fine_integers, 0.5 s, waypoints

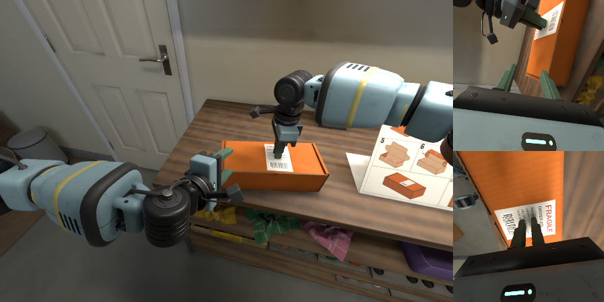R 603 -144 924, -1 -1 -100, 100 0 -1, 12. L 501 11 984, 85 -43 -32, -35 1 -94, 51. Base. Camera 195 3 1318, 72 3 -69, 4 -100 0
60271,-14356,92401,-22215,-22184,277,1207,50121,1116,98375,-12805,17737,-13998,5052,0,0,0

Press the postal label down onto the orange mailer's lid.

60271,-14356,92801,-22172,-22127,270,4411,50122,1050,98424,-12878,17571,-13939,5052,23,-45,-2
